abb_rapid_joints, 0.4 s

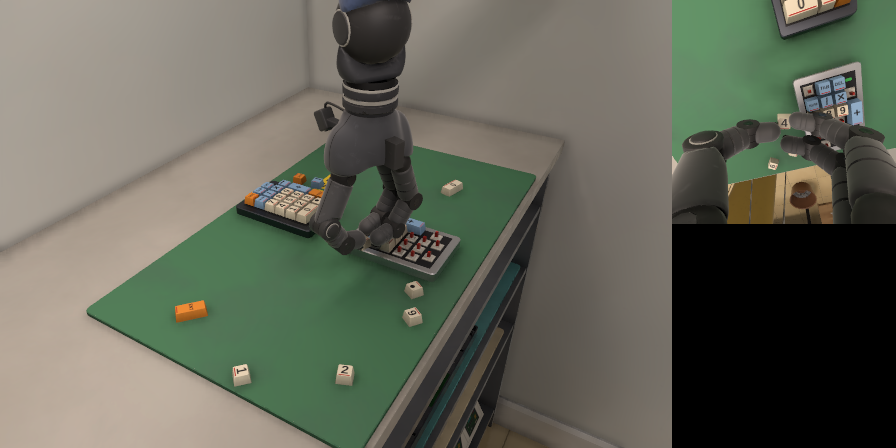R joints 110 24 -119 114 -64 8 -101, 670 -53 58, 0 1 -100, 16 -99 -1, 4, tips 0 -16 159, 15 15 161, -15 7 158. Torso joints 694. Base. Camera 194 257 458, 73 -41 -55, -49 -87 -1
MoveAbsJ [109.5,23.7,-119.2,114.2,-63.5,7.7,-101.3], vmax, fine, tool0;
g_MoveTo 4.1;
Set_thumb [0.0,-15.8,158.8];
Set_index [15.2,14.8,161.1];
Set_middle [-15.2,6.7,158.0];
Set_torso [694.4];
Set_base [0.0,0.0,0.0];

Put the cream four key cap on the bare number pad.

MoveAbsJ [110.9,28.0,-122.8,116.5,-62.1,7.2,-120.4], vmax, fine, tool0;
g_MoveTo 0.0;
Set_thumb [0.0,-10.7,155.9];
Set_index [15.2,8.3,157.7];
Set_middle [-15.2,6.9,157.7];
Set_torso [695.6];
